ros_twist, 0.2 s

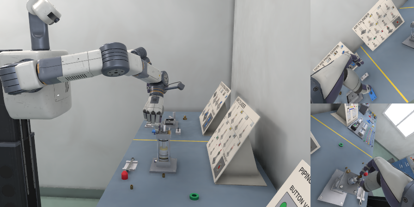R 535 -23 175, 0 1 -100, -12 -99 -1, 6, tips 16 32 124, 16 61 125, 7 45 63, -10 43 56, -22 42 51. L 499 370 273, 0 0 -100, -98 17 0, 72, tips 15 -4 124, 23 -90 126, 6 -90 125, -10 -40 66, -21 -39 59. Base. Camera 629 -1146 517, -9 98 -20, 100 9 -1

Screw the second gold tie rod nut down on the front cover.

right_twist: {linear: {x: 0.003, y: -0.002, z: 0.001}, angular: {x: 0.01, y: -0.04, z: 1.84}}
right_gripper: {position: 0.008}
right_thumb: {thumb_x: -0.006, thumb_y: -0.006, thumb_z: 0.000}
right_index: {index_x: -0.005, index_y: 0.007, index_z: 0.000}
right_middle: {middle_x: 0.000, middle_y: 0.005, middle_z: 0.021}
right_ring: {ring_x: 0.000, ring_y: -0.009, ring_z: 0.019}
right_little: {little_x: -0.001, little_y: 0.000, little_z: 0.015}
left_twist: {linear: {x: 0.000, y: 0.000, z: 0.000}, angular: {x: 0.00, y: 0.00, z: 0.00}}
left_gripper: {position: 0.072}
left_thumb: {thumb_x: 0.000, thumb_y: 0.000, thumb_z: 0.000}
left_index: {index_x: 0.000, index_y: 0.000, index_z: 0.000}
left_middle: {middle_x: 0.000, middle_y: 0.000, middle_z: 0.000}
left_ring: {ring_x: 0.000, ring_y: 0.000, ring_z: 0.000}
left_little: {little_x: 0.000, little_y: 0.000, little_z: 0.000}
cmd_vel: {linear: {x: 0.000, y: 0.000}, angular: {z: 0.00}}
